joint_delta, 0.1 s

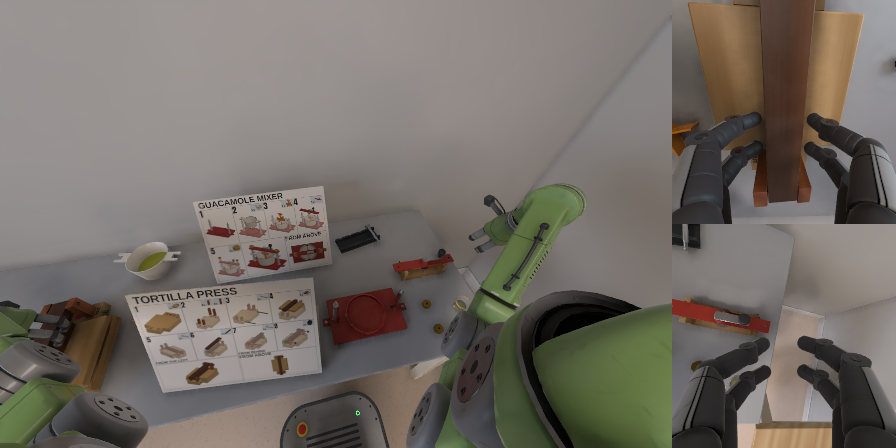R joints 50 -10 73 70 66 -141 86, 424 -536 223, 38 -18 -91, 19 -95 26, 29, tips 18 -23 146, 18 23 146, -18 23 146, -18 -24 147. L joints 53 44 28 27 36 -114 -99, 447 695 102, 2 10 -100, -11 99 9, 49, tips 19 32 146, 18 -32 146, -18 -32 146, -18 32 146. Torso joints 746. Base. Camera 111 -16 742, 66 -15 -74, -22 -98 0

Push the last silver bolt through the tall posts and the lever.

Rt500500500i500500500m500500500r500500500 L500500500500500500500503t500501500i500499500m500499500r500501500 B500500500
